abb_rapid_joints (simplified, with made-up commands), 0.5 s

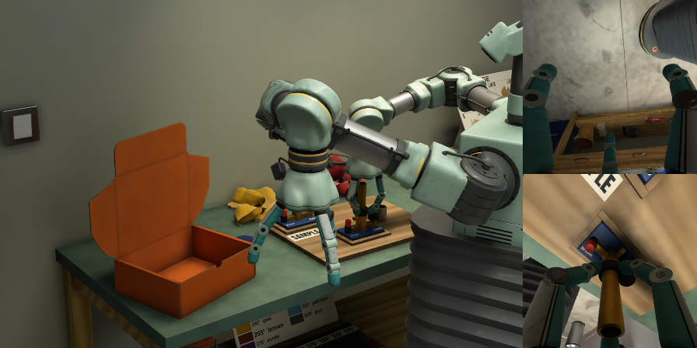R joints 95 44 -103 111 -119 96 -43, 462 -211 91, 0 0 -100, -16 -99 0, 25, tips 0 -20 146, 19 11 146, -17 10 146. L joints 113 20 62 105 18 128 91, 183 581 334, 0 0 -100, 0 -100 0, 142, tips 0 82 147, 71 -41 147, -71 -41 147. Torso joints 393. Base. Camera -419 1669 913, 50 -80 -33, -85 -53 0
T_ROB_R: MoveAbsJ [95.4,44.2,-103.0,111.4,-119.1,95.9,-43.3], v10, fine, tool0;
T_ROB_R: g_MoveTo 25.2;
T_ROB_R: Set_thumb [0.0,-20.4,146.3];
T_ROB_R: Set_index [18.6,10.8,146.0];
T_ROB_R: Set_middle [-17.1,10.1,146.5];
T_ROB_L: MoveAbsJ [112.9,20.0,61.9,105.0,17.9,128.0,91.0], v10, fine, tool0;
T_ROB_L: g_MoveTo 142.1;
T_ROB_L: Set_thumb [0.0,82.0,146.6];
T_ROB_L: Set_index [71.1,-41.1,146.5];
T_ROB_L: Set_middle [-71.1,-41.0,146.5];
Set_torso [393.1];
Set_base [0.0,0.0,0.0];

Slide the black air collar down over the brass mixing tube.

T_ROB_R: MoveAbsJ [99.6,44.4,-102.8,111.7,-116.2,98.5,-50.0], v50, fine, tool0;
T_ROB_R: g_MoveTo 35.2;
T_ROB_R: Set_thumb [0.0,-26.2,146.7];
T_ROB_R: Set_index [22.5,13.3,146.4];
T_ROB_R: Set_middle [-21.8,12.9,147.0];
